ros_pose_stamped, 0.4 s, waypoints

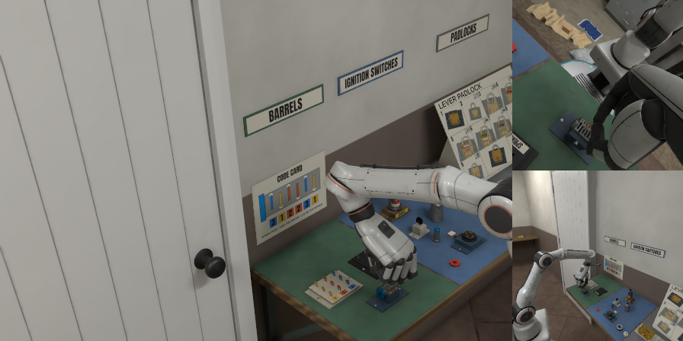R 517 129 64, 6 4 -100, -91 -41 -7, 0, tips 24 57 155, 26 75 157, 9 63 91, -14 59 82, -31 59 74. Base. Camera -526 939 1144, 79 -36 -49, -45 -89 -8
pose: {position: {x: 0.5167, y: 0.1291, z: 0.0640}, orientation: {x: -0.840, y: 0.541, z: -0.014, w: 0.032}}
gripper: {position: 0.0000}
thumb: {thumb_x: 0.0242, thumb_y: 0.0567, thumb_z: 0.1547}
index: {index_x: 0.0264, index_y: 0.0751, index_z: 0.1567}
middle: {middle_x: 0.0090, middle_y: 0.0626, middle_z: 0.0914}
ring: {ring_x: -0.0144, ring_y: 0.0595, ring_z: 0.0821}
little: {little_x: -0.0308, little_y: 0.0586, little_z: 0.0743}
base: {forward: 0.0000, left: 0.0000, turn_left: 0.000}

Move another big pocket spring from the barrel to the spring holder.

pose: {position: {x: 0.5217, y: 0.1250, z: 0.0668}, orientation: {x: -0.896, y: 0.440, z: -0.019, w: 0.052}}
thumb: {thumb_x: 0.0254, thumb_y: 0.0609, thumb_z: 0.1530}
index: {index_x: 0.0276, index_y: 0.0709, index_z: 0.1544}
middle: {middle_x: 0.0089, middle_y: 0.0626, middle_z: 0.0913}
ring: {ring_x: -0.0147, ring_y: 0.0598, ring_z: 0.0821}
little: {little_x: -0.0302, little_y: 0.0586, little_z: 0.0741}
base: {forward: 0.0003, left: -0.0003, turn_left: 0.000}
